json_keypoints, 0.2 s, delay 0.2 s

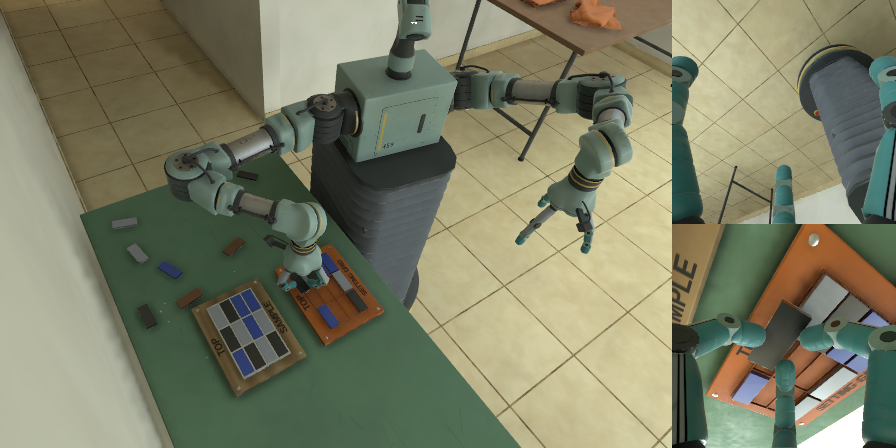R 322 -378 844, -1 0 -100, -21 98 0, 31, tips 0 -25 133, 19 12 132, -19 12 132. L 533 129 1077, 0 0 -100, 0 -100 0, 142, tips 0 82 147, 71 -41 147, -71 -41 147. Base. Camera 910 -632 1830, -56 32 -76, 41 91 8
{"right": {"points": [323.0, -378.0, 964.0, 327.3, -402.6, 843.9, 316.7, -353.1, 844.0], "thumb": [0.0, -25.2, 133.1], "index": [18.9, 12.1, 131.8], "middle": [-18.6, 12.2, 131.7]}, "left": {"points": [533.6, 129.0, 1197.0, 533.4, 48.0, 1077.0, 533.4, 210.1, 1077.1], "thumb": [0.0, 82.0, 146.6], "index": [71.1, -41.0, 146.5], "middle": [-71.1, -41.1, 146.5]}, "base": [0.0, 0.0, 0.000]}

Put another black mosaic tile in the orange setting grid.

{"right": {"points": [356.6, -351.2, 953.4, 359.7, -368.5, 833.3, 353.7, -332.8, 833.5], "thumb": [0.0, -22.0, 131.6], "index": [17.9, 10.2, 131.0], "middle": [-17.7, 10.3, 130.9]}, "left": {"points": [533.3, 129.1, 1197.1, 533.2, 47.9, 1077.1, 533.2, 210.0, 1077.0]}, "base": [0.1, 0.2, 0.000]}
